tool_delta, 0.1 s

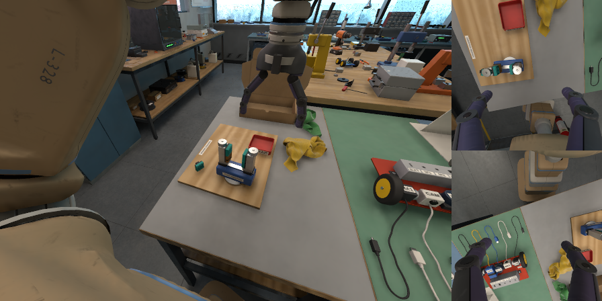R 338 139 97, -3 100 2, -79 -3 61, 121, tips 0 -69 146, 0 68 147. L 106 199 355, 0 100 0, 89 0 -46, 121, tips 0 69 146, 0 -68 147. Base. Head 34 41. Camera 500, 0 66 75, 100 0 0

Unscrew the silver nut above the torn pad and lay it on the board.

R489536525486503519482t500510499i500490499 L504464501500500459481t500490500i500511500 B500500500
